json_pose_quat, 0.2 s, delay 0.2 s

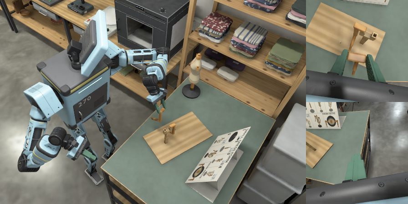R 425 -260 305, 74 34 -58, 41 -91 0, 0. L 454 246 260, 50 -1 -87, -7 -100 -3, 41. Base. Camera 1035 -536 1534, -40 48 -78, 74 67 3
{"right": {"position": [0.425, -0.260, 0.305], "rotation": [0.097, -0.869, -0.187, -0.448], "gripper": 0.000}, "left": {"position": [0.454, 0.246, 0.260], "rotation": [0.006, -0.965, 0.036, -0.258], "gripper": 0.041}, "base": [0.000, 0.000, 0.000]}

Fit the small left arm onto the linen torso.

{"right": {"position": [0.425, -0.260, 0.304], "rotation": [0.097, -0.869, -0.187, -0.447]}, "left": {"position": [0.430, 0.338, 0.295], "rotation": [0.027, -0.965, -0.061, -0.252], "gripper": 0.031}}
